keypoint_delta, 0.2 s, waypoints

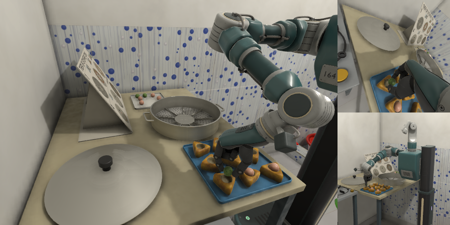R 161 334 354, 0 100 0, -84 0 55, 8, tips 15 31 124, 15 64 125, 7 43 69, -10 41 61, -22 40 55. Base. Camera 1194, 1 45 89, 100 -3 0

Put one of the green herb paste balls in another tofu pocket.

R502514498493500504507500496t501504499i500497499m500500501r500500500l500500501 B500499500
